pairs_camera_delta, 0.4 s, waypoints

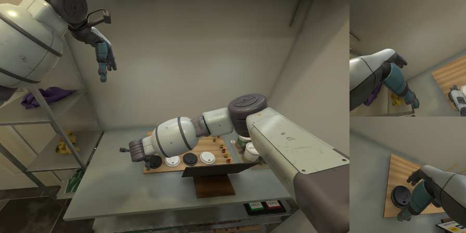R -127 246 817, 2 79 61, 32 -59 74, 108, tips 21 -6 153, 34 122 154, 9 122 155. L -277 -186 574, 0 81 58, 12 58 -81, 119, tips 22 14 152, 30 -130 154, 6 -130 154. Base. Camera 747, 0 -81 -58

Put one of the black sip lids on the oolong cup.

R: position x=-2 y=+19 z=+13 rotation rx=+0.0 ry=-0.5 rz=+0.3 grip=+1 thumb thumb_x=+0 thumb_y=+0 thumb_z=+0 index index_x=+0 index_y=+0 index_z=+0 middle middle_x=+0 middle_y=+0 middle_z=+0 | L: position x=+0 y=+0 z=+0 | base forward=+0 left=+0 turn_left=+0.0
